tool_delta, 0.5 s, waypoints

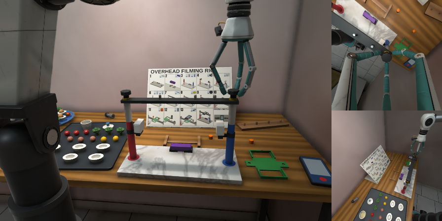R 195 181 619, 0 100 0, 100 0 -7, 40, tips 0 -27 200, 23 13 199, -23 13 199. Base. Camera 1253, -2 35 93, 100 5 0

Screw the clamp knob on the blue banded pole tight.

R500500500500500368501t500500500i500500500m500500500 B500500500
